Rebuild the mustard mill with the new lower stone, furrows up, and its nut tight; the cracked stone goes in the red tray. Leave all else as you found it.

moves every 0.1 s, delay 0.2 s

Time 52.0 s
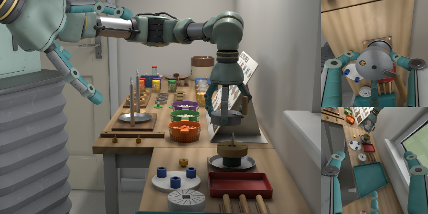C513 R472523429561551560573492432142t500418647i571541647m429541647e394545374 L542581558500600500596500527076t500545646i540476647m460476647e490524609

L474544547500510500500
L479549539500508500500
L483551530500507500500
L489546519
L493538510
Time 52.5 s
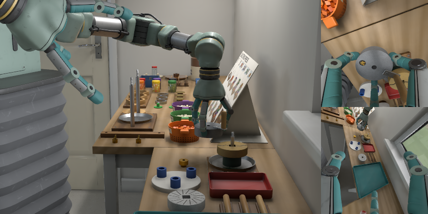C513 R472522429561552560573492432142t500418647i571541647m429541647e394545374 L534596576500600500599500514076t500545646i541476647m460476647e480524620

L497526503
L498517500t500483496i478513494m522513494
Lt500494499i492505499m508505499
Lt500501500i501500500m499500500
Lt500502500i502499500m498499500
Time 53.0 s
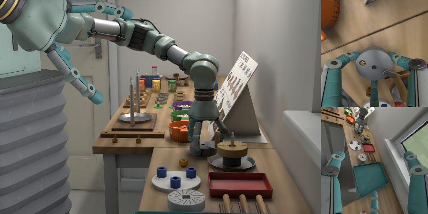C513 R473523429561552560573492432142t500418647i571541647m429541647e394545374 L531612580500600500599500510077t500546646i541476647m460476647e479528621

Lt500503500i502498500m497498500
Lt500503500i503498500m497498500
Lt500512500i510494500m490494500
Li509495500m491495500
Lt500508500
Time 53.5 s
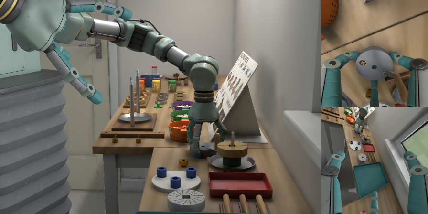C513 R472523429561552560573492432142t500418647i571541647m429541647e395545374 L531612580500600500599500510085t500550646i544474647m456474647e479528621

Li502499500
L499492499
L499482498
L503469492500499500500
L508459482500497500500
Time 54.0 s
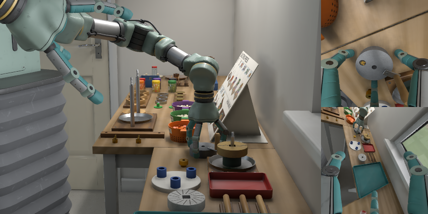C513 R472523429561552560573492432142t500418647i571541647m429541647e395545374 L531612580500600500599500510104t500560647i552470647m448470647e479528621

L514455469500495500500t500496500i498501500m503502500
L520458457500494500500t500488500i488507500m512507500
L524466448500493500500t500496500i497502500m503502500
L527474442500492500500t500489499i487508499m513508499
L527484441500491500500t500505500i504498500m496498500e538506452
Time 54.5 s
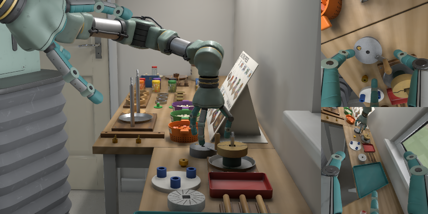C513 R472522429561552560573492432142t500418647i571541647m429541647e395545374 L535599573500600500599500514096t500556647i549471647m451472647e482526618

L527494443500491500500e536508449
L522504453500493500500
L516513466500495500500
L508516480t500494500i497502500m504502500
L503515491500498499500t500494500m504502500
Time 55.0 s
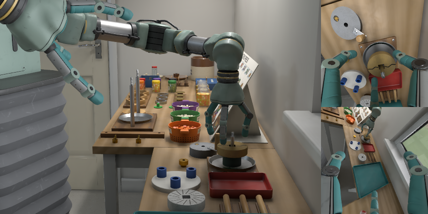C513 R473523429561552560573492432142t500418647i571541647m429541647e395545374 L546593551500600500597500525095t500556647i548472647m452472647e495529601

L500511496m504502500
Lt500496500i496502500m504502500
L499502500t500496500i496502500m504503500
L499500500t500496500m504503500
Lt500501500i496502500m504503500
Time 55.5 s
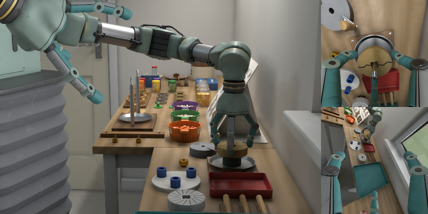C513 R472522429561552560573492432142t500418647i571541647m429541647e395545374 L548599546500600500596500528086t500550647i545474647m456474647e498533596

Lt500499500i500500499m501500500
Lt500491499i489506498m511506498
Lt500481497i478513495m522512495
L499498500t500475494i470517491m530517490
L499493500m529517491
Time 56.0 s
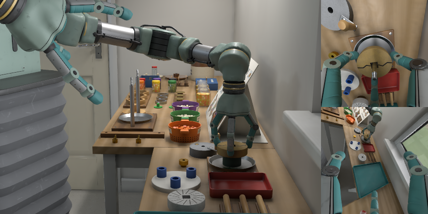C513 R472523429561552560573492432142t500418647i571541647m429541647e395545374 L548599546500600500596500528079t500548647i542476646m459477647e498533596

L499486500t500477495
L499474500
L498462500
L498450498
L498443495500499500500
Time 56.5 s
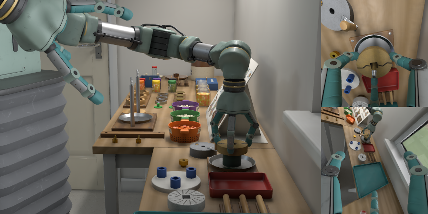C513 R473523429561552560573492432142t500418647i571541647m429541647e395545374 L548597546500600500596500528077t500546646i541476646m460477646e498532596

L498451483500498500500
L499467470500495500500
L499491453500493500500
L499511443500491500500
L499528439500491500500
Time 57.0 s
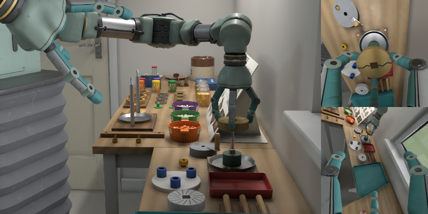C513 R472522429561552560573492432142t500418647i571541647m429541647e395545374 L548579541500600500595500530077t500546646i541476646m460477646e501523592

L499537440500491500500
L498542449500492500500
L498542459500493500500
L498536473
L498527485
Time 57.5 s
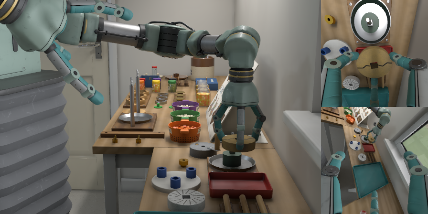C513 R473523429561552560573493432142t500418647i571541647m429541647e395545374 L548589520500600500591500540077t500546646i541476646m460477646e506530577

L499517493
L499510498
hold
hold
hold
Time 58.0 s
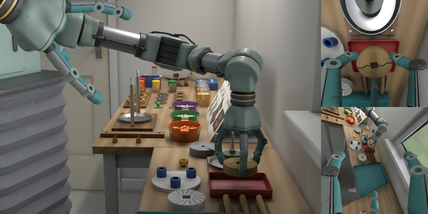C513 R472522429561551560573492432142t500418647i571541647m429541647e395545374 L548601513500600500590500544077t500546646i541476646m460477646e506538570

hold
L498506502
L497515504500499500500
L497522504
L497523503
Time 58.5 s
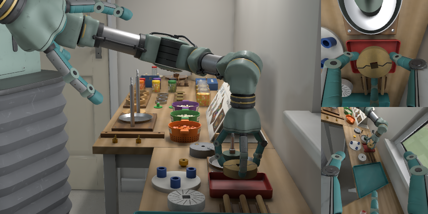C513 R472523429561551560573492432142t500418647i571541647m429541647e395545374 L548602513500600500590500544077t500546646i541476646m460477646e505539570

L498518501
L499513500t500483497i477512495m522513495
L499506500t500494499i492504499m508504499
Lt500501500i501500500m499500500
Lt500502500i502499500m498499500
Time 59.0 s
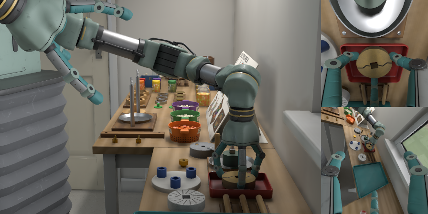C513 R472523429561552560573492432142t500418647i571541647m429541647e395545374 L548610514500600500589500545077t500546646i541476646m460477646e504542569

Lt500503500i502499500m497499500
L499498501t500504500i503498500m497498500
Lt500504500i503498500m497498500
Li502499500
Lt500501500
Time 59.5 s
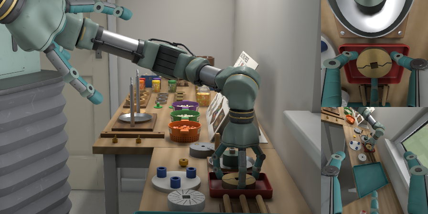C513 R472523429561551560573492432142t500418647i571541647m429541647e395545374 L548610514500600500589500545084t500550646i544474646m457475647e504543569

Lm499500500
L498497500
L498488500
L496477498500498500500t500504500i503498500m496498500
L490470491500492500500t500505500i505498500m495497500
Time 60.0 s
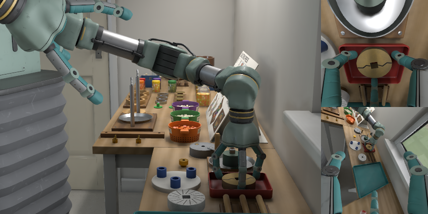C513 R472523429561551560573492432142t500418647i571541647m429541647e395545374 L548610514500600500589500545089t500553646i545473646m455474647e504543569

L481470483500485500500t500505500
L475477476500479500500
L471484472500476500500
L471491472500475500500
L470495472500475500500e501505483
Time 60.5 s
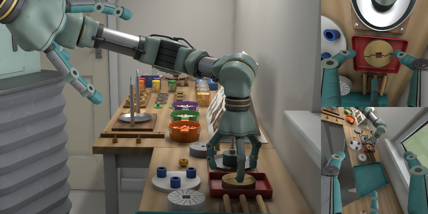C513 R472523429561551560573492432142t500418647i571541647m429541647e395545374 L544601510500600500583500555099t500558646i550472647m450471647e505539570

L470496472500475500500e502501483
L470496472500475500500e503500481
L470496471500475500500e503499480
L470497471500475500500e502501479
L470497472500474500500e501502478
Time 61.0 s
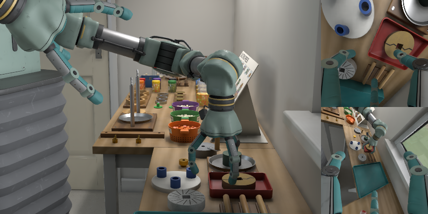C513 R472523429561551560573492432142t500418647i571541647m429541647e395545374 L533599499500600500561500580099t500558646i550471646m450471647e506540564

L470496472500474500500e501502477
L471497472500474500500e501501476
L471498473499476500500e501500477
L475500476499479500500e501498478
L480501482499483500500
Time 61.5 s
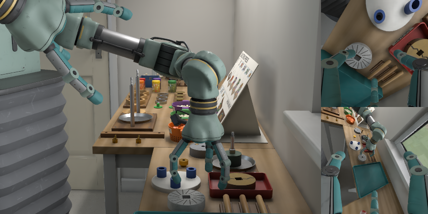C513 R472523429561551560573492432142t500418647i571541647m429541647e395545374 L520598487500600501527499596099t500558646i550471646m450471647e506541555

L486503488500489500500
L492503494500493501500
L495502498
L498501499
hold
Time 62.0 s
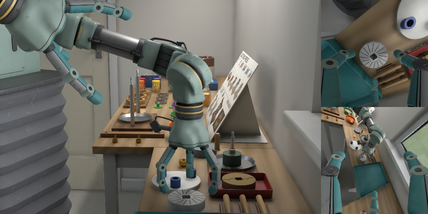C513 R472523429561551560573492432142t500418647i571541647m429541647e395545374 L514599480500600500509500600099t500558646i550471646m450471647e506541551

hold
hold
hold
hold
hold
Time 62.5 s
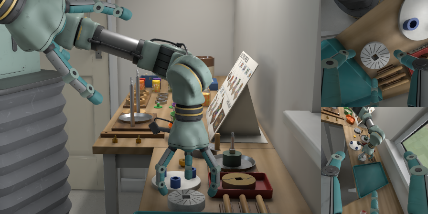C513 R472523429561551560573492432142t500418647i571541647m429541647e395545374 L514600480500600500507500600099t500558646i550471646m450471647e506541550

L500499502
L500499503
hold
hold
hold
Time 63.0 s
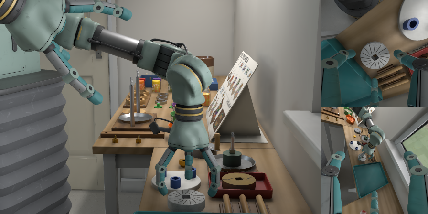C513 R472523429561551560573492432142t500418647i571541647m429541647e395545374 L514600480500600500508500600099t500558646i550471646m450471647e506541550

hold
L497506502t500499500i499500500m501500500
L496514504
L496520504
L497520504t500495500i496502500m503502500
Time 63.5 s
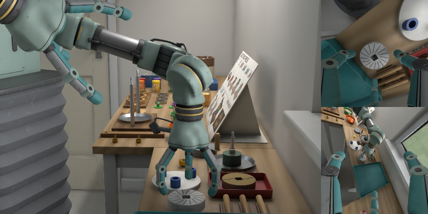C513 R472523429561551560573492432142t500418647i571541647m429541647e395545374 L514600480500600500508500600099t500558646i550471646m450471647e506542551

L498516502i495503500m504503500
L499511501m504503500
L499507501t500498500i495503500m504503500
L499504501i496503500m504503500
Lt500497500i496503500m504502500
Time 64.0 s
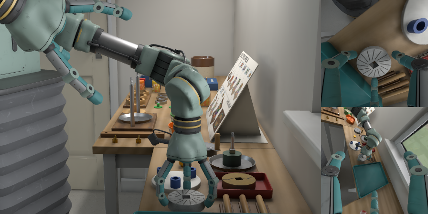C513 R472523429561551560573492432142t500418647i571541647m429541647e395545374 L513607481500600500508500600089t500553646i545474646m454474647e504546551

Lt500495500i496502500m505502500
Lt500495500i499500500m501500500
Lt500495500i500499500
Lt500499500i499500500
Lt500492499i488507498m512507498
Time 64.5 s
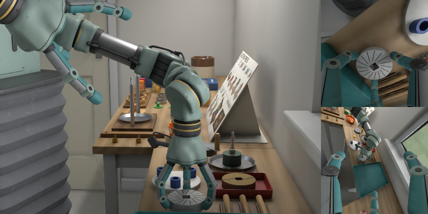C513 R472523429561551560573492432142t500418647i571541647m429541647e395545374 L513608481500600500508500600081t500548646i542476647m457476647e504547551

L500495502t500483497i477514495m523513495
L501489504t500477495i469518491m531518491
L506480512i470517491m530517491
L513471525500501499500
L520465540i471516491m529516491
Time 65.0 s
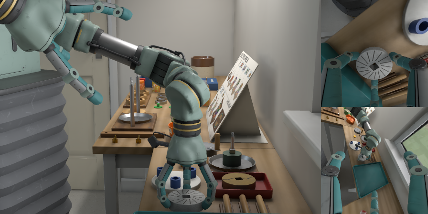C513 R472523428561551560573493432142t500418647i571541647m429541647e395545374 L513607482500600500508500600077t500546646i541477646m459477646e505546552

L527465552500502500500
L530467560
L532470563500503500500
L533472565500503500500
L534473564500503500500
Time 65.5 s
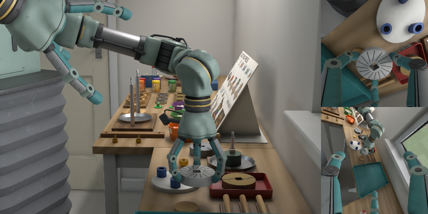C513 R472523429561551560573492432142t500418647i571541647m429541647e394545374 L522596498500600500509500600077t500546646i541477646m459477646e506536569

L534473565500502500500
L533473564500502500500
L533473565500502500500
L533475565500503500500
L531480561
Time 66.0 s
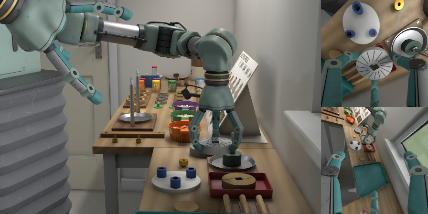C513 R472523429561551560573492432142t500418647i571541647m429541647e394545374 L534587520500600500513500599077t500546646i541477646m459477646e504529584

L527487554500502500500
L521495541
L513502527501501499500
L507504514
L502503506
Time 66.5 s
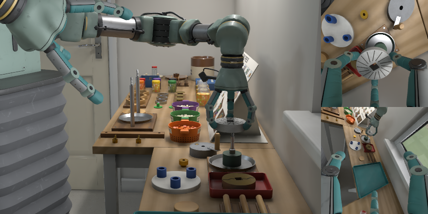C513 R472522429561552560573492432142t500418647i571541647m429541647e395545374 L546581543499600499516501599077t500546646i541477646m459477646e499523596

hold
hold
hold
hold
Lm530515491
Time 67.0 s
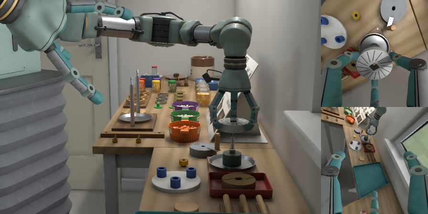C513 R472523429561552560573492432142t500418647i571541647m429541647e395545374 L549583546500600500516500599077t500546646i541477646m459477646e499523597

L498497499
L497497498
hold
hold
hold
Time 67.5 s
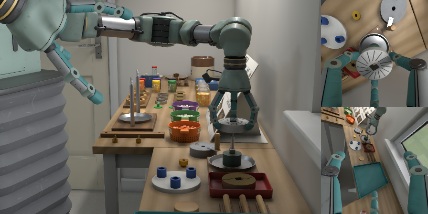C513 R472523429561552560573492432142t500418647i571541647m429541647e395545374 L548583546500600500516500599077t500546646i541477646m459477646e499523597

hold
L499501500500501500500
L499505500
L499512500
L498517500500501500500
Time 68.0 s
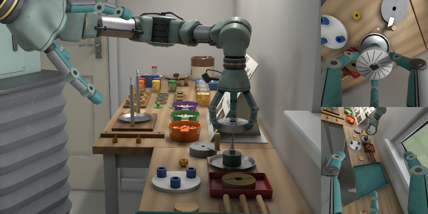C513 R472523429561552560573492432142t500418647i571541647m429541647e395545374 L548583546500600500516500599077t500546646i541477646m459477646e499523597

L498521500
L498524500
L498525500
L499525500
L499521500i470515491
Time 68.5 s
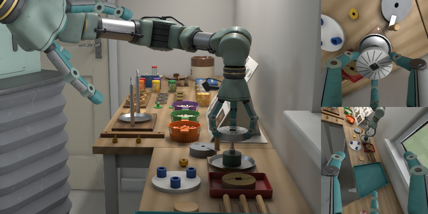C513 R472523429561552560573492432142t500418647i571541647m429541647e395545374 L548590546500600500518500598077t500546646i541477646m459477646e498526596

L498517500
L499511500
L498507500
L499503500
hold
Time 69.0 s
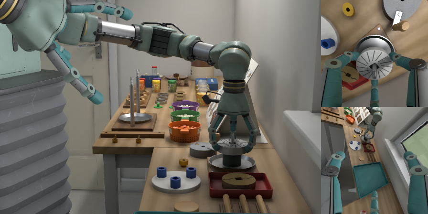C513 R472523429561552560573492432142t500418647i571541647m429541647e395545374 L548599546500600500518500598077t500546646i540477646m459477646e498531595

hold
hold
L498499500t500488498i485508497m516508497
L498498500t500499500i500500501m501500500
L498497500t500502500i501499500m499499500
